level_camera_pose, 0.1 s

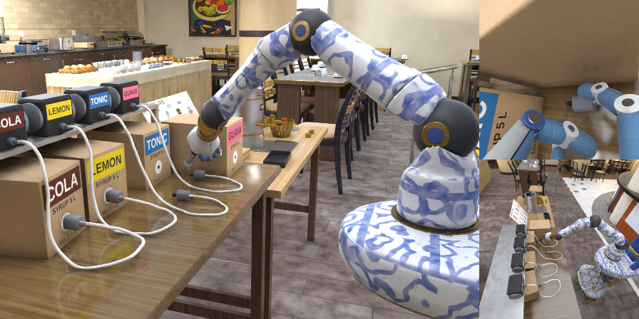R -127 373 1341, -26 63 73, 43 75 -50, 49, tips 0 29 102, 29 17 147, -30 17 146. Base. Camera 1252, 0 28 96, 100 0 0
R468593585474563573543575450049t500500500i500500500m500500500 B500500500

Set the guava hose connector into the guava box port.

R468593585473563573543576450048
